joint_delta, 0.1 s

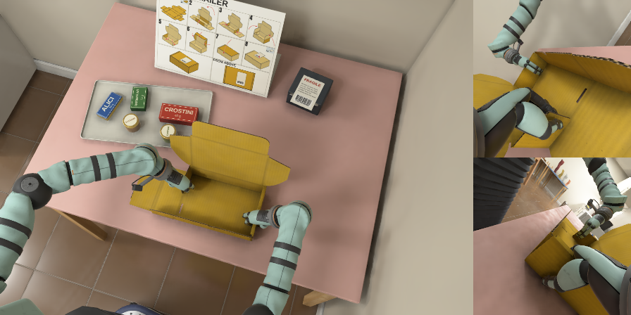R joints 61 31 -15 48 113 -115 -49, 599 -219 794, 0 2 -100, -12 99 2, 7, tips 13 35 104, 17 53 104, 3 57 104. L joints 87 36 -84 63 131 -51 -46, 609 31 812, 14 0 -99, -4 100 0, 0, tips 14 -32 103, 17 -41 104, 4 -41 105. Torso joints 196. Base. Camera 297 -293 2080, 35 16 -93, 41 -91 0

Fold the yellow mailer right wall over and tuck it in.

R500497505486506501489493t501516493i500498499m500499500 L499498500498501499499500t505470483i500520488m501513492 B500500500
